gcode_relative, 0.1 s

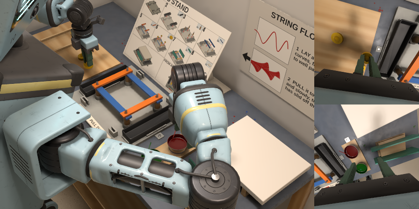R 393 -317 147, 0 0 -100, -33 -94 0, 62. L 468 225 70, 1 0 -100, -14 -99 0, 15. Base. Camera -193 -803 995, 51 51 -69, 71 -71 -1

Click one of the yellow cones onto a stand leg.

T2 G91 G1 X2.1 Y-20.3 Z10.8 A0.0 B0.0 C0.0 S7.6
